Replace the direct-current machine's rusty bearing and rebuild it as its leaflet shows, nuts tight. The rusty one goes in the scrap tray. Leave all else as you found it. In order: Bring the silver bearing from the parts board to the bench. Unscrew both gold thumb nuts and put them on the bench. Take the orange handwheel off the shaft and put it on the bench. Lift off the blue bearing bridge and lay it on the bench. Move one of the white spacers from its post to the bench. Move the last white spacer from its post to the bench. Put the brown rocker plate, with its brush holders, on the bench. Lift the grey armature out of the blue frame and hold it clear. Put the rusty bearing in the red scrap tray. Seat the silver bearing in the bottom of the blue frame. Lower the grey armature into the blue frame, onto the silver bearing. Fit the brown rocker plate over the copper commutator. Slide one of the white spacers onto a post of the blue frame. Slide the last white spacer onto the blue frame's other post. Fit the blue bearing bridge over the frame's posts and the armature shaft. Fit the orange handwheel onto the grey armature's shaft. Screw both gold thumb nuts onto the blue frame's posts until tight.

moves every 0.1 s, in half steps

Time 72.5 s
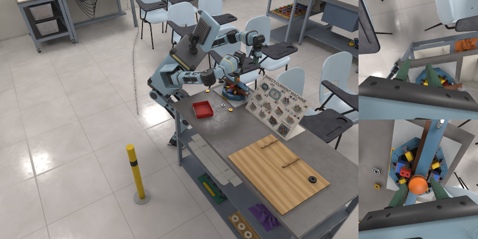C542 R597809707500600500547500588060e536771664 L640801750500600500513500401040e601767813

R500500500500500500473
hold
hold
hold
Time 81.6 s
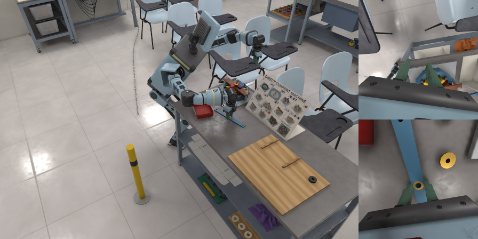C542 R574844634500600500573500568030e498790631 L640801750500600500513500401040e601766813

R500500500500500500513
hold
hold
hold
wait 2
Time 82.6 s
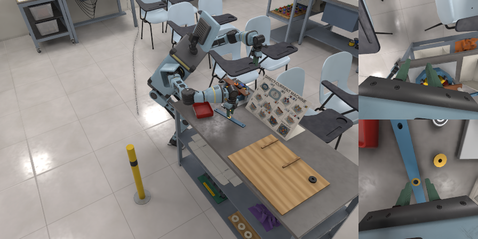C542 R576836637500600500573500568036e499787632 L640801750500600500513500401040e601767813

R541440550
R550442564
R555442567
R557442567
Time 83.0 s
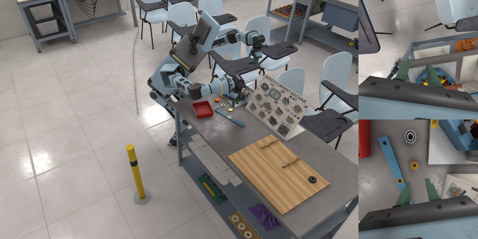C542 R588823650500600500573500568036e511781638 L640801750500600500513500401040e601766813

R558440568
R555442567
R556442569
R556442571
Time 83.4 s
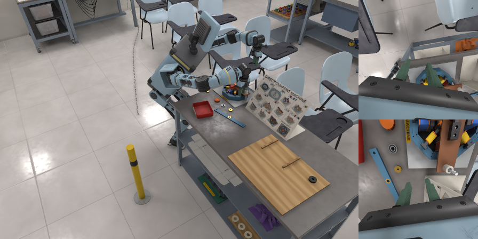C542 R600810665500600501573500568036e525774651 L640801750500600500513500401040e601766813

R558452568
R558460568
R547476559
R535490541
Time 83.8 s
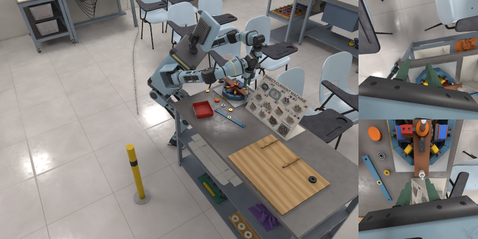C542 R612802679500600501573500568036e538770668 L640801750500600500513500401040e601766813

R519508520
R506520507
R500516502
R500506500
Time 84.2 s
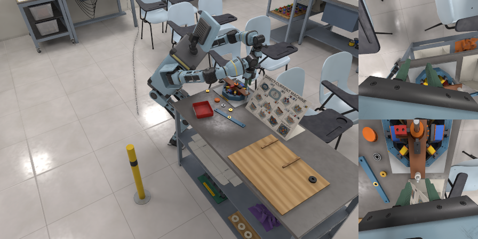C542 R613805681500600500573500568036e540771671 L640801750500600500513500401040e601767813

hold
hold
R500508498
R500518498e498504492
R500534498e495506487
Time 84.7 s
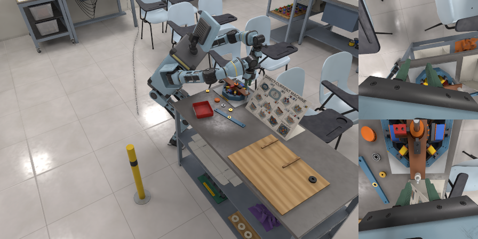C542 R613807681500600500573500568036e539771670 L640801750500600500513500401040e601766813

R500548498e495520481
R500550498e498526482
R500544498
R500534500
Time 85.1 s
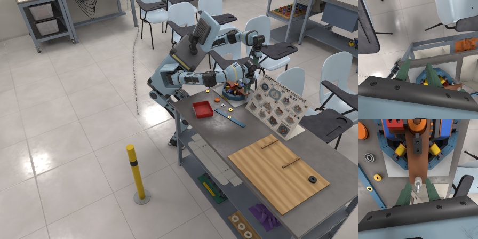C542 R613818680500600500573500568036e538776666 L640801750500600500513500401040e601767813

R500522500
R500510500
hold
hold
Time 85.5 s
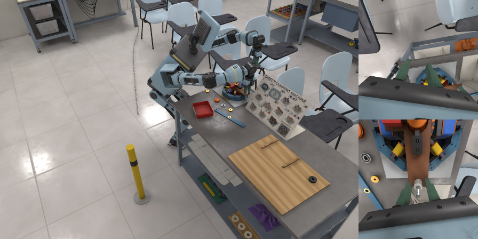C542 R613821680500600500573500568036e538777665 L640801750500600500513500401040e601767813

R500500500500500500473
hold
hold
hold
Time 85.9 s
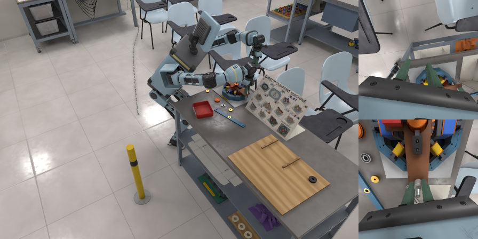C542 R613821680500600500573500568018e538777665 L640801750500600500513500401040e601767813

R500494500
R500482500
R500464502
R500446502
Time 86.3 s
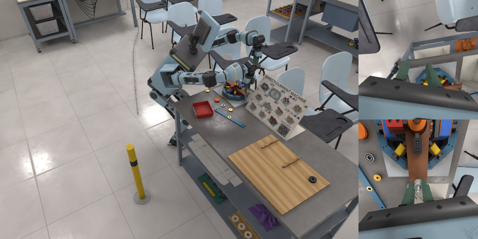C542 R613815681500600501573500568018e539775666 L640801750500600500513500401040e601767813

R500436500
R500434498
R494452491
R486480477
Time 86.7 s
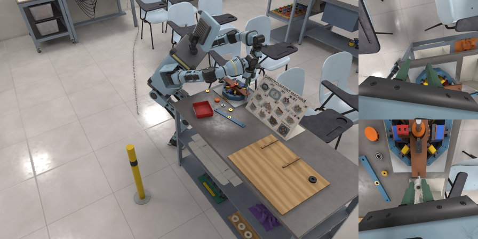C542 R612803679500600500573500568018e539769670 L640801750500600500513500401040e601767813

R475510457
R468538442
R464558437
R465570440
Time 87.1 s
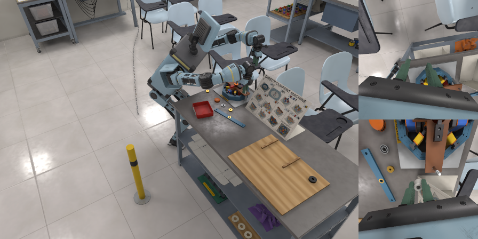C542 R605812667500600500573500568018e532773658 L640801750500600500513500401040e601767813

R466576444
R467576446
R468574446e461528456
R469574448e460526462
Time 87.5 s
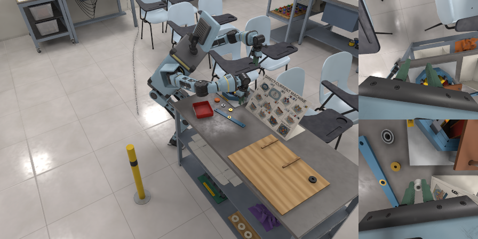C542 R598829655500600500573500568018e523781646 L640801750500600500513500401040e601767813

R476568459e468530471
R486556477e486530483
R494542491
R500528498
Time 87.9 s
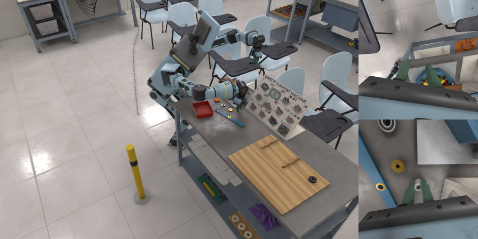C542 R595841650500600500573500568018e518787642 L640801750500600500513500401040e601767813

R500516500
R500508500
R500502500500500500513
hold
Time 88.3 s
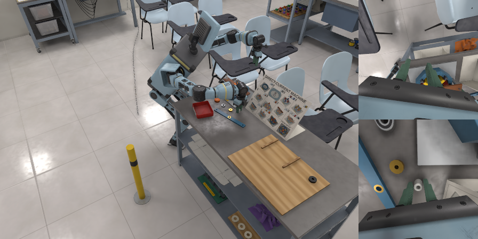C542 R595842650500600500573500568027e518788642 L640801750500600500513500401040e601766813

hold
hold
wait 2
R500486500
R500472502
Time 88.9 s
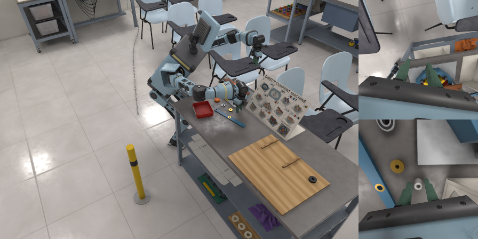C542 R595840650500600500573500568031e518788642 L640801750500600500513500401040e601766813

R498454511
R496442526500500500505
R492440553
R488446577
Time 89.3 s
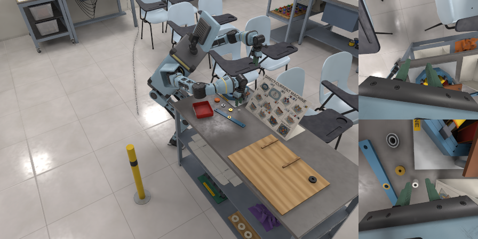C542 R594828659500600500573500568036e519783643 L640801750500600500513500401040e601766813

R484446588
R485446590e508464517
R485448590
R485448590
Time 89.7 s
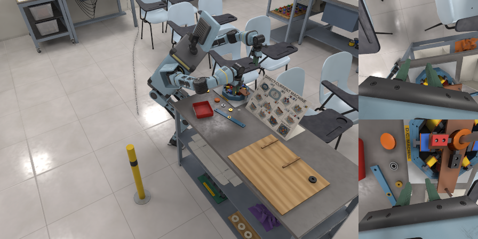C542 R590816679500600500573500568036e521775646 L640801750500600500513500401040e601766813

R485448590
R485446590
R484454594
R482462597e524466541
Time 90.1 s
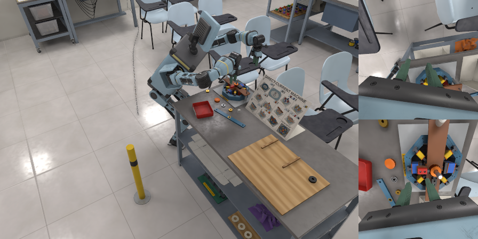C542 R587805700500600500573500568036e526768654 L640801750500600500513500401040e601766813

R483474601e525468545
R482484605500500500500
R484492603
R485496598
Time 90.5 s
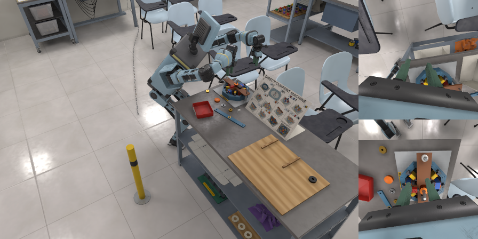C542 R583802722500600500573500568036e532763665 L640801750500600500513500401040e601766813

R485500584
R489506564
R494516534
R499522513
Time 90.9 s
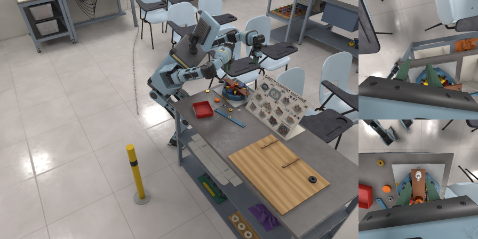C542 R581804734500600500573500568036e537762673 L640801750500600500513500401040e601766813

R500516500
hold
R500500500
hold
R500502500
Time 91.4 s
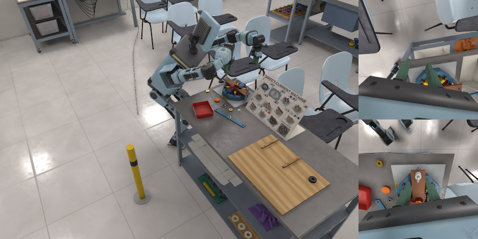C542 R581805734500600500573500568036e537763672 L640801750500600500513500401040e601766813

R500508500
R500518500e500502498
R500534500
R500544500
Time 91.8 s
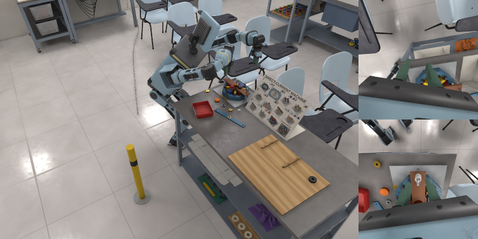C542 R581811734500600500573500568036e537764672 L640801750500600500513500401040e601767813

R500548498
R500544500
R500534500
R500522500
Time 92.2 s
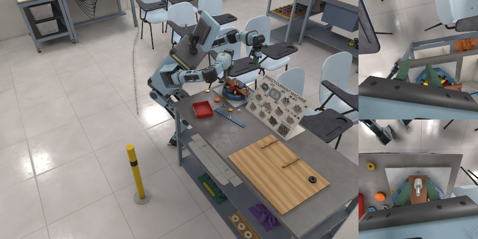C542 R581819734500600500573500568036e539769670 L640801750500600500513500401040e601767813

R500510500
hold
R500500500
R500500500500500500473
hold
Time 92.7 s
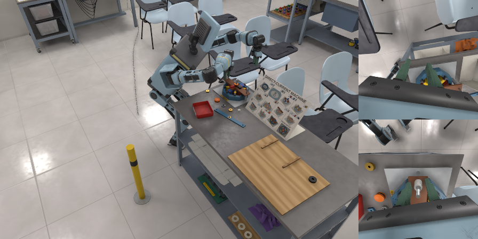C542 R581820734500600500573500568028e539769670 L640801750500600500513500401040e601767813

hold
hold
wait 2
R500492500
R500480500
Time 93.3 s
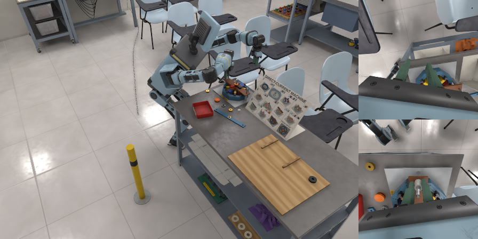C542 R581820734500600500573500568018e539769670 L640801750500600500513500401040e601767813

R500462500
R500442500
R500434500e491464513
R498438499e488464509
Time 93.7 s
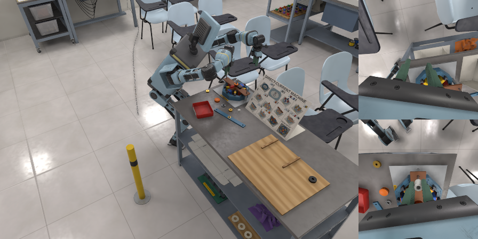C542 R581808734500600500573500568018e537764672 L640801750500600500513500401040e601767813

R489458488
R475488473
R459520458
R446546447
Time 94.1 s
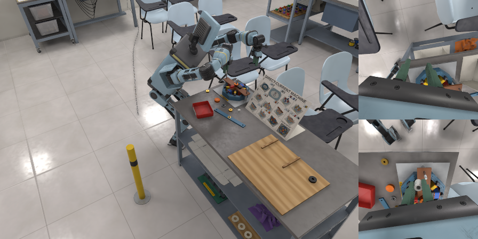C542 R575805729501600500573499568018e533762666 L640801750500600500513500401040e601766813

R443560442
R443566444e455530433
R444570446
R443572444
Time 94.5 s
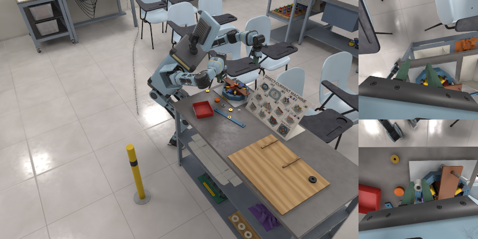C542 R563819716501600500573499568018e523769650 L640801750500600500513500401040e601766813

R446570445
R446568447
R457562457
R473556474e472524478
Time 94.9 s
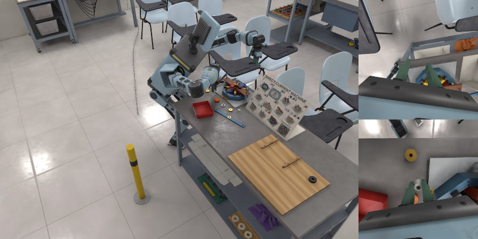C542 R551834705500600500573500568018e512779639 L640801750500600500513500401040e601766813

R489544490e492518492
R498530499e501516496
R500518500
hold
